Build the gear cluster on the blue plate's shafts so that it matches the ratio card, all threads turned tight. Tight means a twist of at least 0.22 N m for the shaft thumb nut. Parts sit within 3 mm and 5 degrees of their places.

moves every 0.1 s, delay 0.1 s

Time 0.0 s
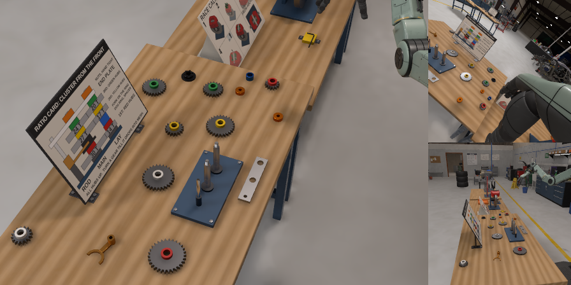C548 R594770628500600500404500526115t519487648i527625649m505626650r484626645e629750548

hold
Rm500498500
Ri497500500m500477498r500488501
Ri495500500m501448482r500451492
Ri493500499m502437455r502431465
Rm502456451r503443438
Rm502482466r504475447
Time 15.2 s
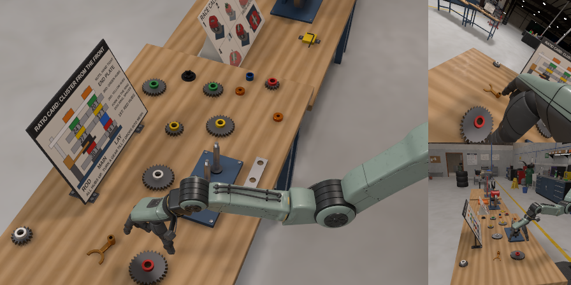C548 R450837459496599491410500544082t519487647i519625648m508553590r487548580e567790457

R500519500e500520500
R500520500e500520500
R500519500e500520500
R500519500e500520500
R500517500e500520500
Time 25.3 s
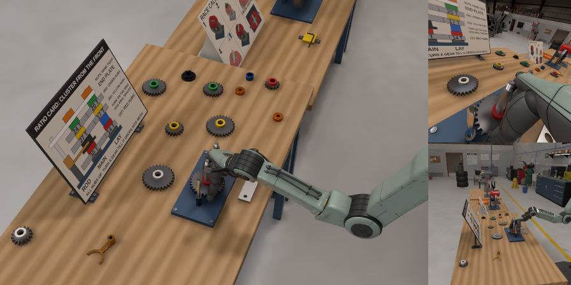C548 R489857526466594495485500599070t519495649i519614651m508554575r486552567e596825472

R502503500
hold
hold
hold
R502501499t501532502i502467501
Rt500511502i500489502
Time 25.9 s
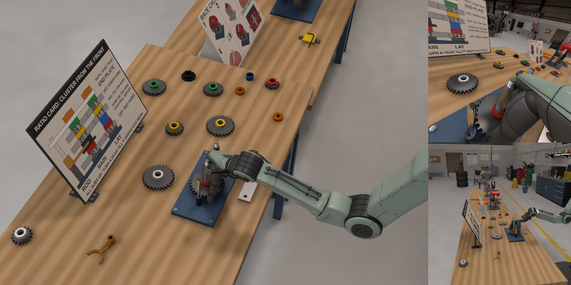C548 R489858526466594495486500599070t519495649i519614650m508554575r486552567e596825472

Rt500499500i500501500
hold
Rt499500500
Rt499500500i500499500
Rt499498499i500501500
Rt499498499
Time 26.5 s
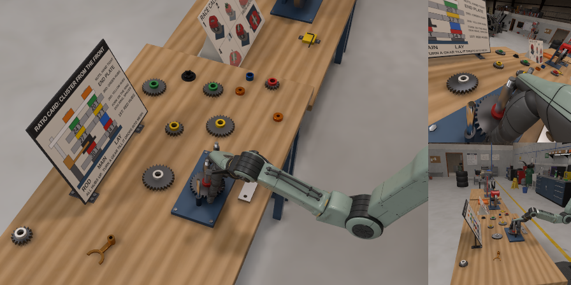C548 R490859526466594495486500599075t520492649i520618650m508554575r486552567e597825472

Ri499501500
R500500500
Rt500501501i499499500
hold
Ri500498500
hold
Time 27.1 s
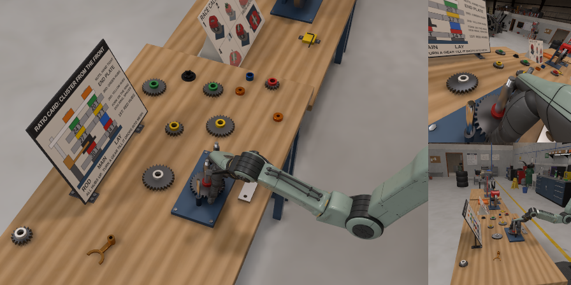C548 R490859526466594495485500599077t519491648i519620650m508554575r486552567e597826472

Ri500498500
Ri500496501
Rt500501500i500494501
Ri500492502
Ri500491502
Rt500502501i500490503
Ri500489503
Ri500488502
hold
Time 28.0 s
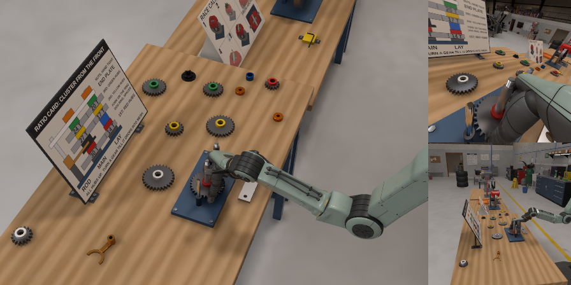C548 R490858527466594495486500599076t520491649i519617651m508554575r486552567e597825472

hold
Rt500504501
hold
Rt499505501
Ri500489502
Rt499505501i500488502
hold
Ri500487502
Rt499505501
hold
Rt499506501
hold
Rt499507501
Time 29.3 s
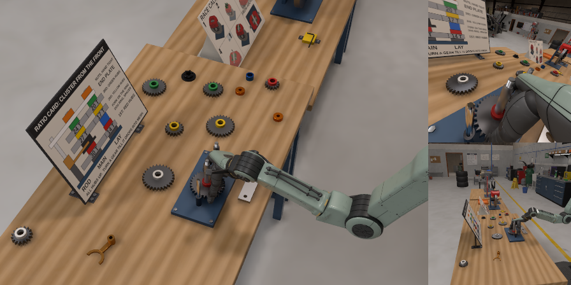C548 R490858527466594495486500599074t520491649i519616651m508554575r486552567e597825472

hold
Rt499506501
Rt499505501
hold
hold
hold
hold
hold
Rt498505501
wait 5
R501500498
R501495498
R501487498
R501476498
R501467498
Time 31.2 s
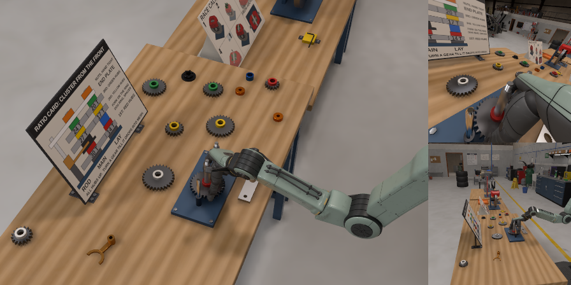C548 R490855526466594495486500599067t518495649i519608652m508554575r486552567e596825472

R500459500t501496500i500510499m500499505r500498504
R499454501t501499500i500512498m500498514r501497512
R501462504t501503499i500506497m500499513
R504474506t501508499i500498498
R508483511t500510499i500497498r500500502
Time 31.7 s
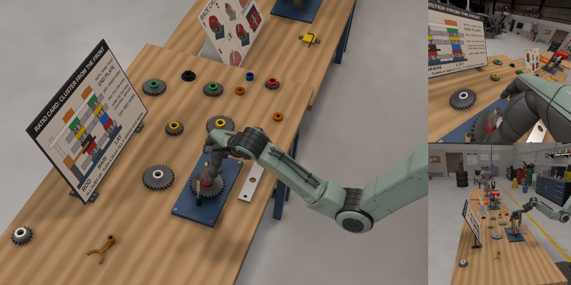C548 R490834527466594495486500599065t519497649i519611651m508552589r487549579e590822474

R511489518t500510500i500495499
R518497530t500509499i500492500
R525502540t500510494i500490495
R528508544500501500500t501511486i500490490
R528513545t502511482i501491485
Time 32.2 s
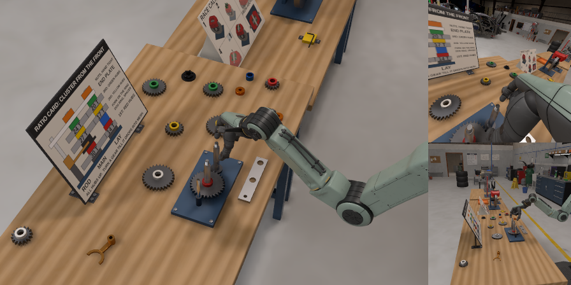C548 R500831543466594495486500599042t520514645i519599647m508553590r487549580e592822480

R527517544t501505489i502492486
R527519543500501501500t501504494i502497492
R527521543t501503498i501497497
R526522542t501504498i500499501
R526524542501501500500t501509498i501493500m500500497r500500497
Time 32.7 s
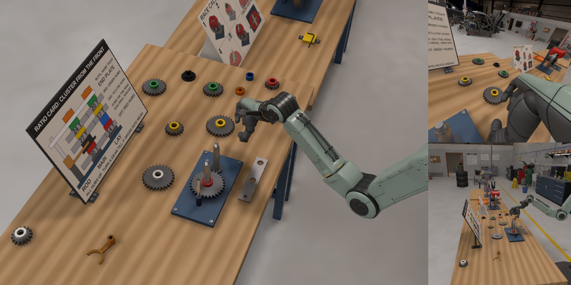C548 R514840565465594494487501599028t522524629i522590631m508553590r487549580e601823487

R524526540t500499500i500499499m500499500r500499500
R520524534t500502499i501497497m500499500r500500501
R515520527t500497500i500502499m500500502
R510515519501501500500
R506511511
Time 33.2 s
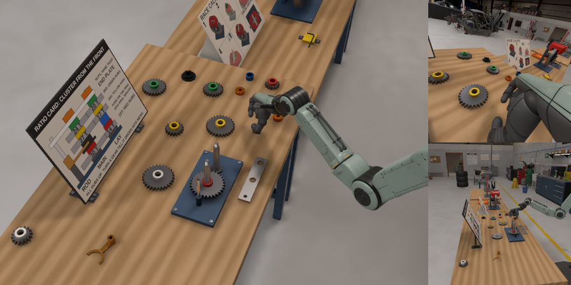C548 R526854586465594495487501599022t522527628i523586630m508552590r487549580e606823494

R503506504t500499501
R501501501
hold
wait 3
R499501500
hold
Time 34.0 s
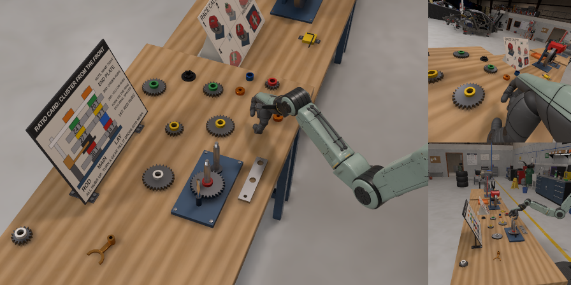C548 R527856588465594496488500599024t522526629i522587630m508552590r487549580e606823495

hold
hold
B503500496
B513500485
B527499470
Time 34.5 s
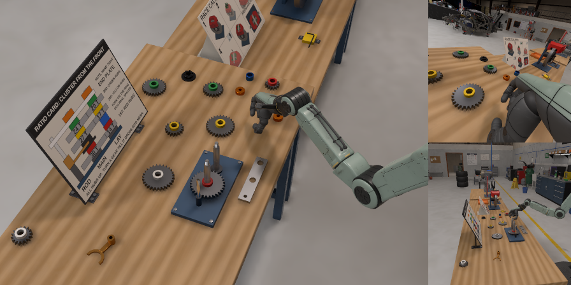C548 R527856590465594496489500599024t522526629i522587630m508552590r487549580e606823495

R498502502 B538499458
B544498453
B544498451
B538498457
B529499468
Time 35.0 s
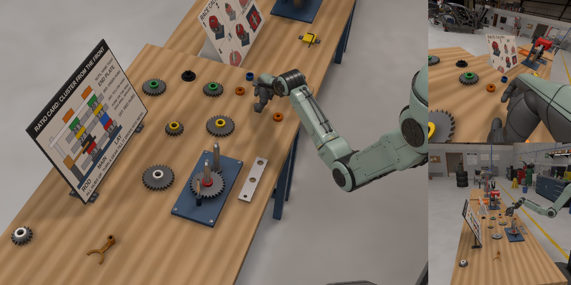C548 R531857617465594502506500600024t522526629i522587630m508552590r487549580e594823509

B516500483
R500499498
hold
hold
hold
